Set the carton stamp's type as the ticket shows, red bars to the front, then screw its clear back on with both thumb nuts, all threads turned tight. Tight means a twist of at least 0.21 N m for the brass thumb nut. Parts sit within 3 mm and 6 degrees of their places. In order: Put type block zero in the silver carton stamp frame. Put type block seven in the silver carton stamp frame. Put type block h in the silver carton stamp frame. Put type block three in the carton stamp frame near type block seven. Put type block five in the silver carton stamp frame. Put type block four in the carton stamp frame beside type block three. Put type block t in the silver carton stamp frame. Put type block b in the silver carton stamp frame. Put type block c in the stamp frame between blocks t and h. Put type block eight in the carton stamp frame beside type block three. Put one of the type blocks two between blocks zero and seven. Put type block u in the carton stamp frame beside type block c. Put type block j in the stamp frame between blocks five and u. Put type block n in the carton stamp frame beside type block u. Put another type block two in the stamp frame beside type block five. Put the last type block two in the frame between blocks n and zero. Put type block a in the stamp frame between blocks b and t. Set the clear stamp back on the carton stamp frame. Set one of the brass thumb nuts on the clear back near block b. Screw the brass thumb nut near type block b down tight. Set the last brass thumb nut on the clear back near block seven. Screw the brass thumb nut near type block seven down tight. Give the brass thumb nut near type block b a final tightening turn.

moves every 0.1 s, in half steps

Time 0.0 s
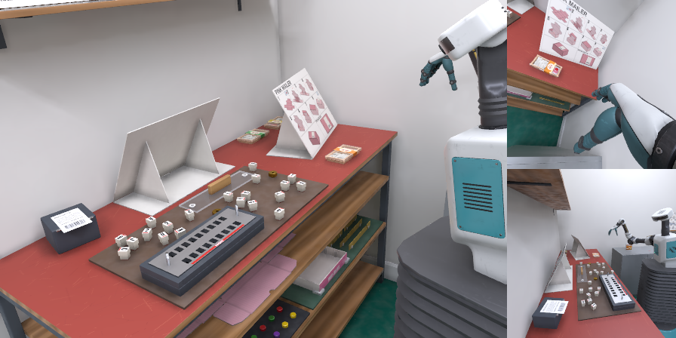C524 R652594612500600500440500580096t515488623i521606624m504606625r487607622l472604602e680610550

R500496496
Rm500498500
Ri498500500m500481499r500489501l500498501
Ri496500500m500456485r500458494l502476507
R498496498i495500500m502445462r502436467l506446496
Rm502458456r503449447l507439468
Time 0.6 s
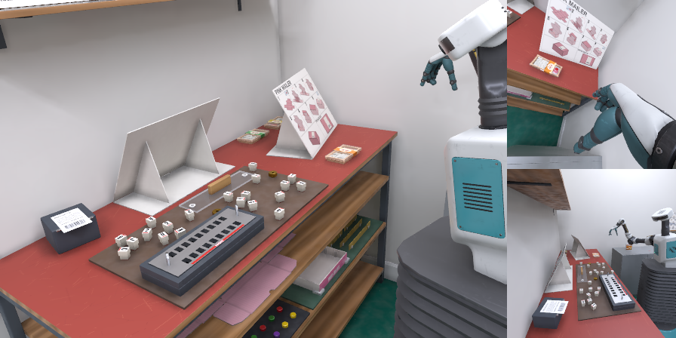C524 R653594612500600500440500580081t515488623i517606624m504562610r488563614l474578609e680610550

Ri498500500m502482468r502476456l505461455
Rl501489465
Rm500499494l500501483
Rm500500496r500500498
R500492496r500501496
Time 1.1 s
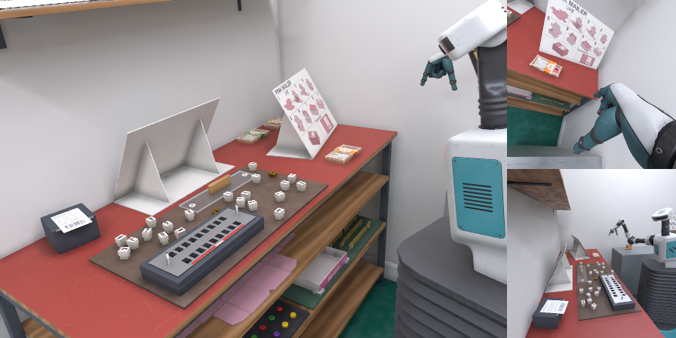C524 R652594612500600500440500580072t515488623i516605624m506544576r490539570l478539561e679610550

R501484494l501500499e502490498
R501474494502500500500r500500498e501478494
R501462494r500500499e499468494
R500456496e493460493
R500450496e489452495
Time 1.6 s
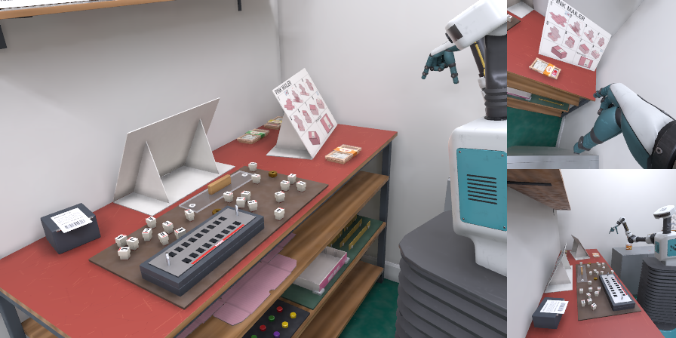C524 R653587612500600501440499580072t515488623i516605624m506544575r490540567l479539560e678604549

R499444496e484448496
R498440498500500500500e482446498
R498444498e486446496
R498450498e493450493
R499452496e493452493
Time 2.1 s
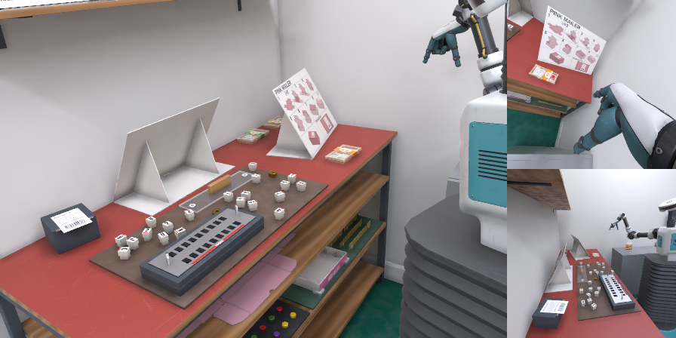C524 R653573612499600501440499580072t515488623i516605624m506544575r490540566l479539560e674590548

R499450496e493450495
R498450498e493450495
R498452498e495450495
R500450498e495450495
R499454496e497454496
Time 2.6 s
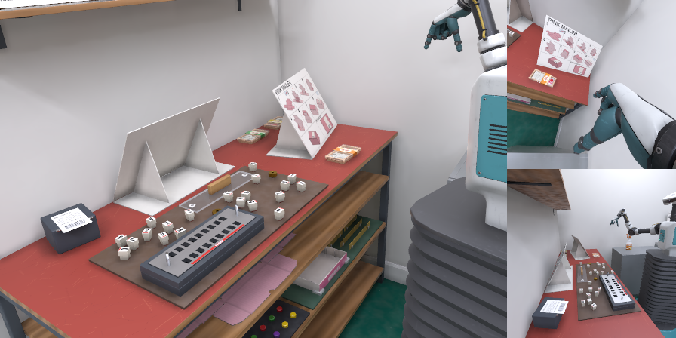C524 R653561612499600500440499580072t515488623i516605624m506544575r490540566l479539560e672577547

R499456496e499456494
R499456496e499456494
R500454498e499454496
R498458498e499456496
R498458498e499458496
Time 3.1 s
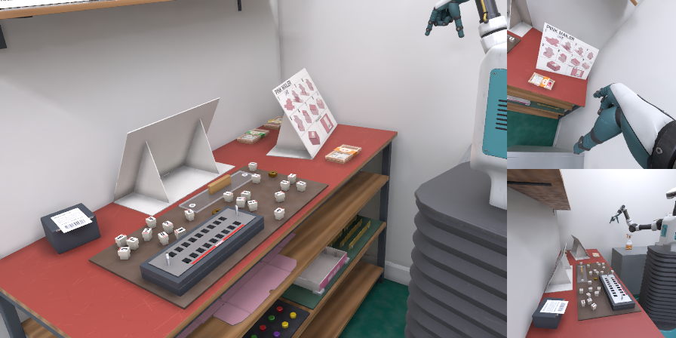C524 R653550612500600500440499580072t515488623i516605624m506544575r490540566l479539560e671565546

R499458496e500458496
R500458496e500458496
R500462496e502462496
R498466498e502464496
R498462498e500460496
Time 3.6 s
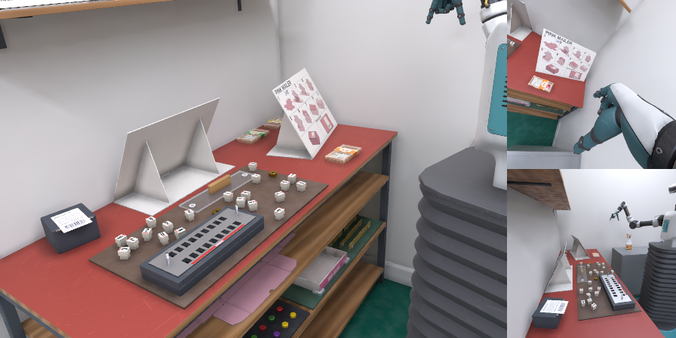C524 R653541612500600500440499580072t515488623i516605624m506544575r490540566l479539560e670555545

R498460498e500458498
R499460496500500500500e502460496
R499462496e502460496
R499462496e504460497
R499468496e509466495
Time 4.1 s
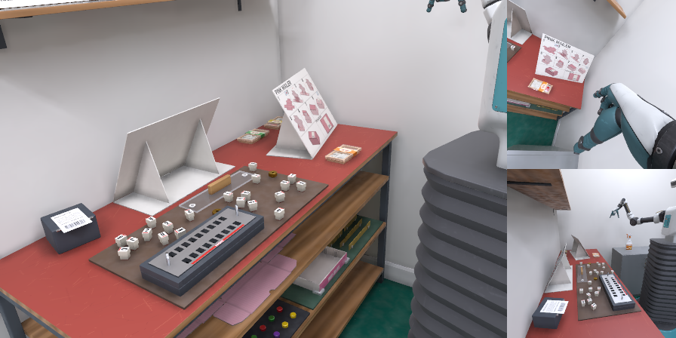C524 R653532612500600500440500580072t515488623i516605624m506544575r490540566l479539560e669545545

R499476496e511476495
Re510486497
hold
hold
hold
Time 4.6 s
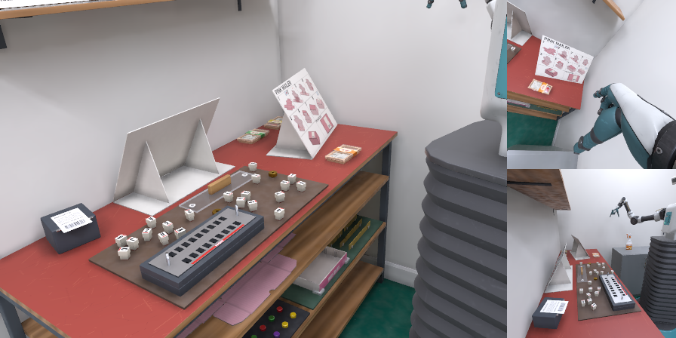C524 R652530612500600500440500580072t515488623i516605624m506544575r490540566l479539560e671542544

hold
hold
R494518485496518503500t500508502i500493502
R489546474491538509500t500512501i500489501
R486574466490556515500t500511501i500488501
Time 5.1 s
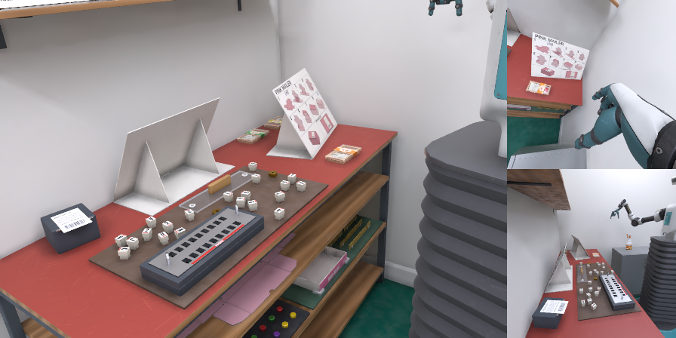C524 R651536609495600497455501589058t515497625i516596626m506544575r490540566l479539560e675548542

R483588462490564517500t500511500i500488500
R479600457489568521500t500511500i500488500
R479600455491566523500t500512500i500488500
R478602453495568524500t500511500i500488500
R478608453497570524500t500510500i500490500
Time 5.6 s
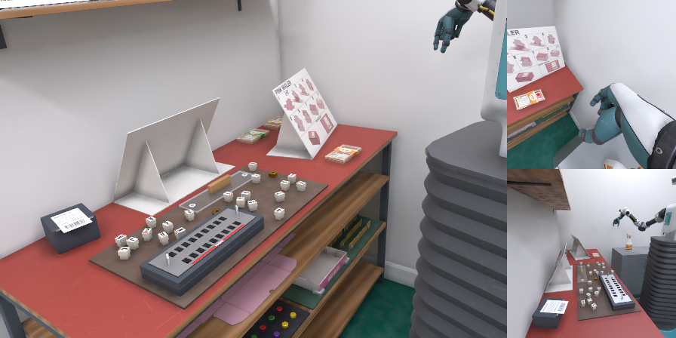C524 R645563599475597500514504599033t515513625i516578626m506544575r490540566l479539560e697562528

R477606455499568524500t500509500i500495500
R480588463502554518500t500499500
R485560476502536512500t501511498i501485497m500500498r500500498l500500498
R491530489499518506500t500500499i500498500m500499500r500500499l500500499
Rt501517497i501485497m500500498r500500498l500500499
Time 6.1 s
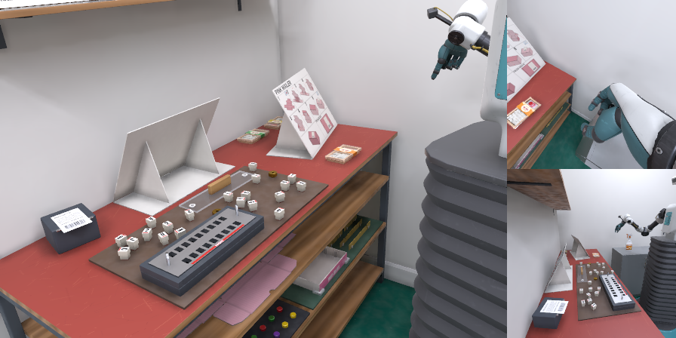C524 R641580593465593511546507588018t516522624i516568625m506543574r490540565l479539559e696578517

Rt499498501i499506501m500500501r500500501l500500501
R498496498500500498500
hold
hold
hold
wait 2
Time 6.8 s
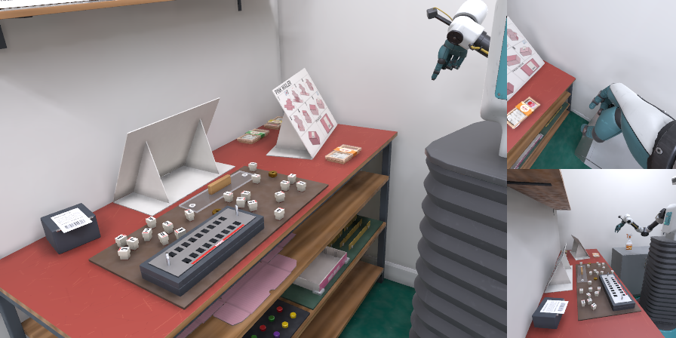C524 R641580593465593511546507588022t515521625i515572625m506544574r490540566l478539560e695579517

R496494500
hold
hold
R496496498
hold
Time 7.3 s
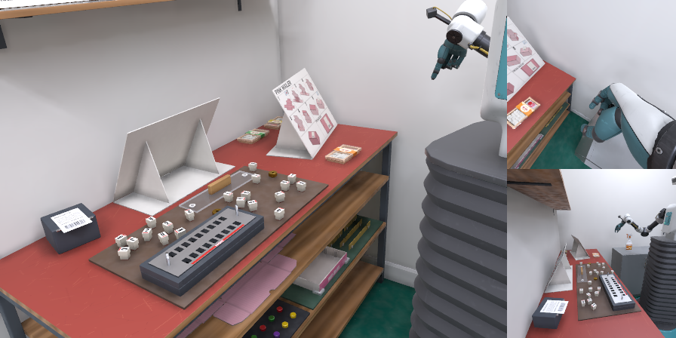C524 R641580593465593511546507588022t515521625i515572625m506544574r490540566l478539560e694579517

hold
B501500502
B502499507
B504498514
B506497523
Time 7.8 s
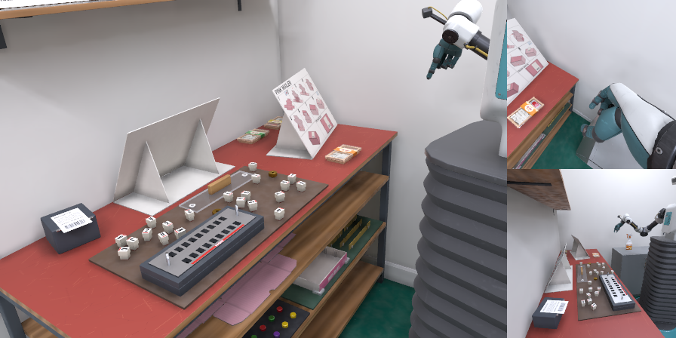C524 R636580594465593510544506590022t515521625i515572625m506544574r490540566l478539560e692579520

B509496531
B511495538
B513494545
B515493552
B517493558
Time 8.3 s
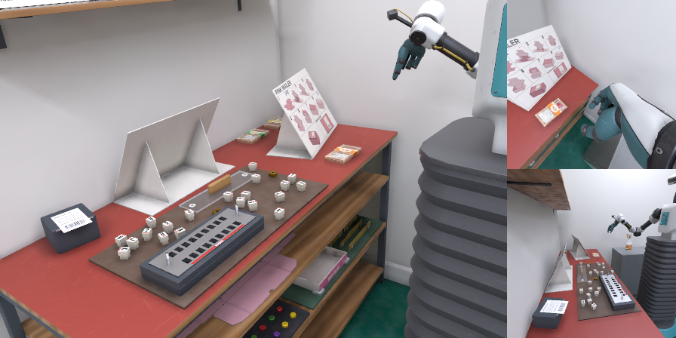C524 R612580601464593505531507595022t515521625i515572625m506544574r490540566l478539560e676579536

B519492563
B521491569
B522491574
B523491578
B523491581
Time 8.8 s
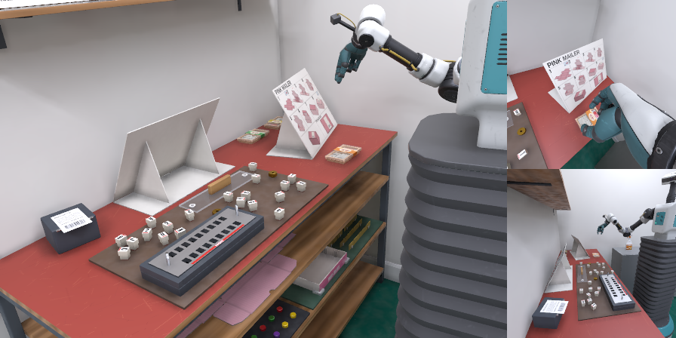C524 R560580604464593495502507600022t515521625i515572625m506544574r490540566l478539560e644579557

B524490582
B525490584
B525490585
B525490585
B525490584
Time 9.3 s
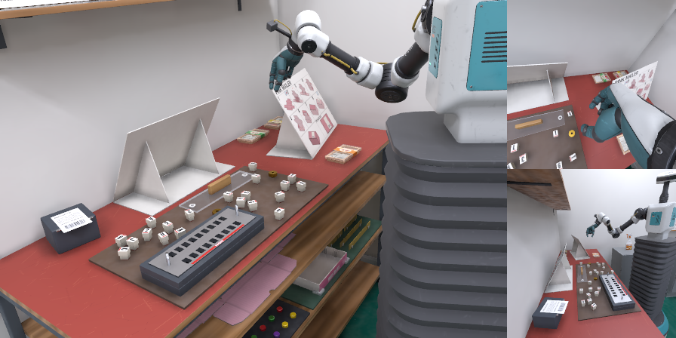C524 R506580589467593484471507595022t515521625i515572625m506544574r490540566l478539560e601579571

B525490583
B523491578
B522491576
B521491573
B520492569
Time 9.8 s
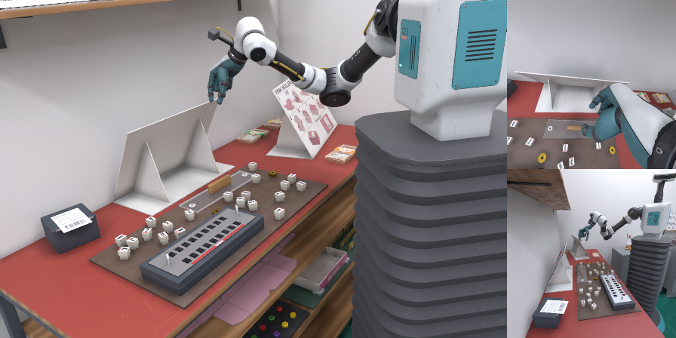C524 R462580562474593475445507583022t515521625i515572625m506544574r490540566l478539560e558579571

B519493563
B517493557
B515493550
B513494545
B511495538
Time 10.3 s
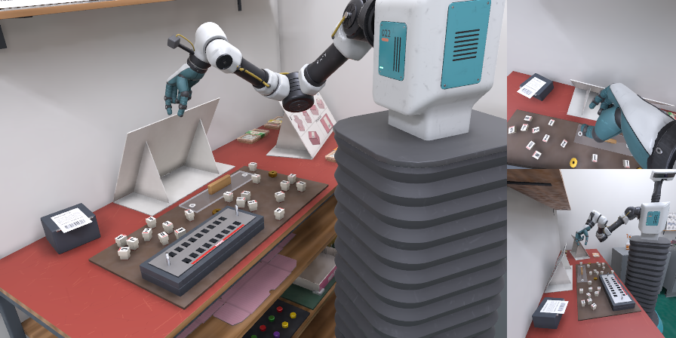C524 R438580537479593470430507571022t515521625i515572625m506544574r490540566l478539560e528579564

B508496531
B506497523
B504498515
hold
hold
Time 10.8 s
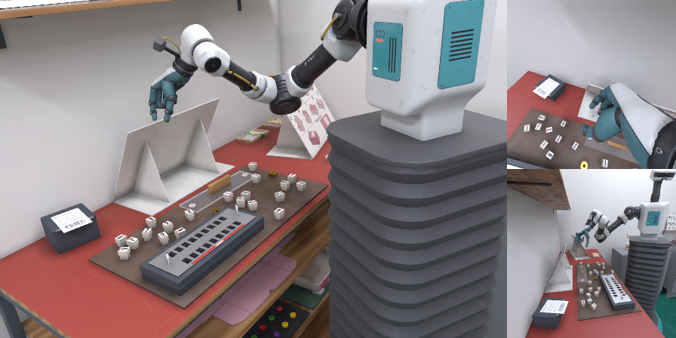C524 R432580528481593469426507567022t515521625i515572625m506544574r490540566l478539560e518579560

hold
hold
hold
hold
R499492510493510491500
R497490526484522480500
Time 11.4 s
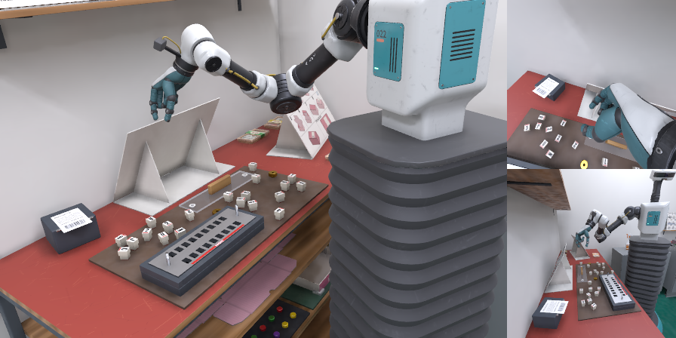C524 R432580529482593468427510568022t515521625i515572625m506544574r490540566l478539560e517578561

R498502544478538469500
R501522557473550460500
R508536567469558456500
R513544572471562458500
R521550575473568458500
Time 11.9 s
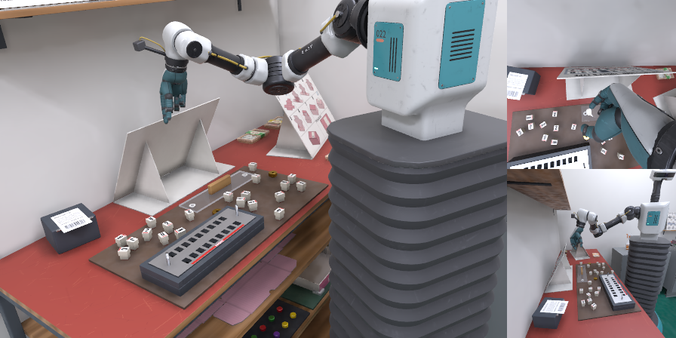C524 R433586543494587450472546584022t515521625i515572625m506544574r490540566l478539560e515566569

R529556576475572459500
R533558573477572459500
R532558567480566463500
R526558550485552472500
R520552533490536481500
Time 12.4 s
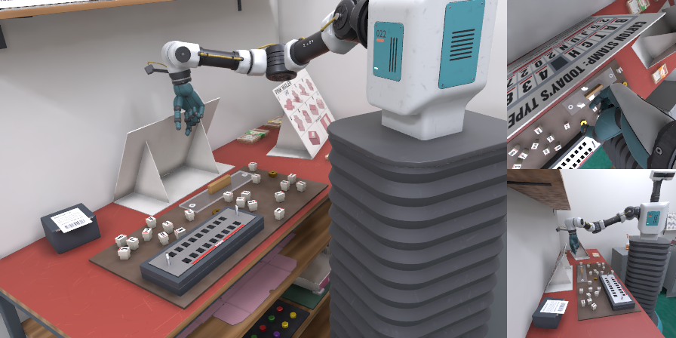C524 R440602561488578438538561570022t515521625i515572625m506544574r490540566l478539560e518559576

R512534516495520489500
R505514505
R502500498502502500500
hold
R504496499
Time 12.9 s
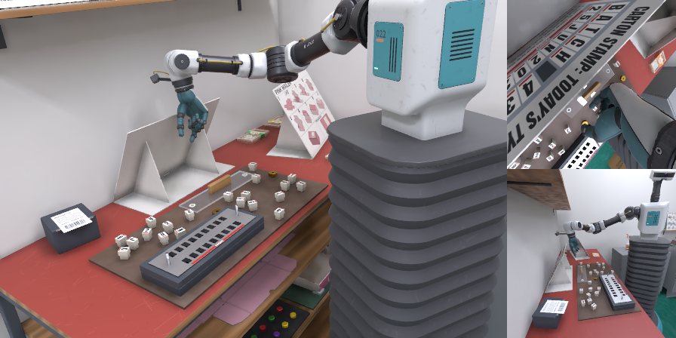C524 R441607563485577438547560564022t515521625i515572625m506544574r490540566l478539560e518560575

hold
hold
R501496474514502514500t501505499i500498500
R505498448529504528500t501514497i501489498m500500498r500501498l500500498
R512500437534506535500t500506499i500496499m500500499r500500499l501500500
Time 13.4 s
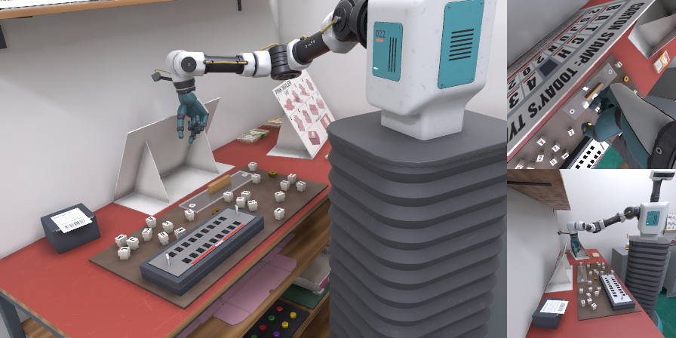C524 R441607559477581447542558570015t515526624i516569625m506544574r490540566l478539559e522558579

R517504442530506532500t501513497i501488497m500500498r500500498l501500498
R517506448529506528500t500494501i499505501m500500501r500500501l500500501
R513510447531508528500
R520512450531510526500t499491502i499507502m500500502
R534516456530512522500
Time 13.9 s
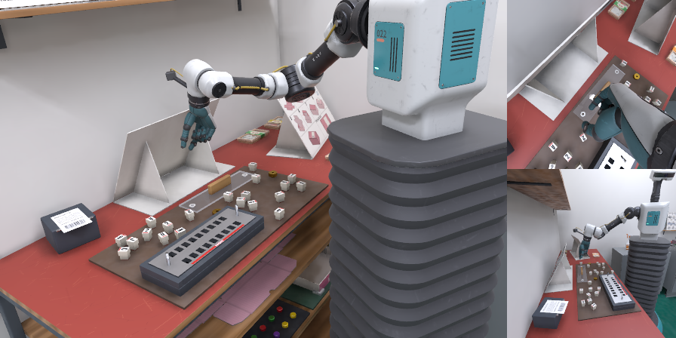C524 R444610546453584472534546582016t515526624i515569625m506543574r490540566l478539559e529578570

R545518463530514520500
R549522464530514518500
R562528470530516516500
R587536479529520510500
R610544490528522503500
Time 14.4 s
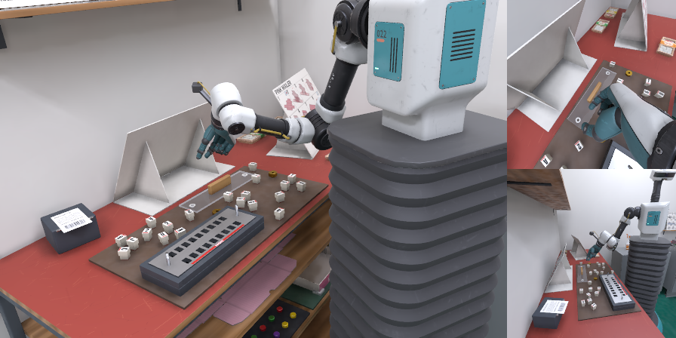C524 R458616540439579501540530587017t515524624i515570625m506543574r490540566l478539559e546604540

R617546501523522497500
R618544511517520494500
R617542519513520490500
R614542522510518487500
R610540524506516487500
